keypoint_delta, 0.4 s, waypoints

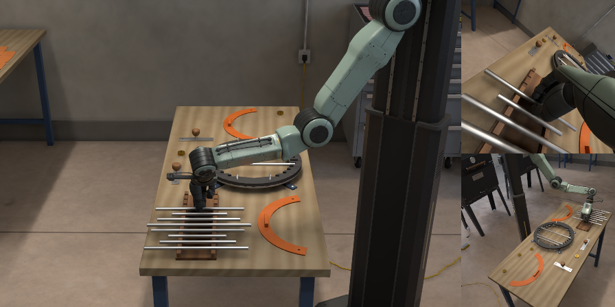R -104 1106 1800, 0 100 0, 0 0 100, 13, tips 20 41 148, 31 73 150, 8 73 150, -13 48 80. Base. Camera 1140, 0 45 89, 100 0 0

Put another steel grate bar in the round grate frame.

R500501499500500507500500495t500501500i500494500m500494500r500500500 B500500500
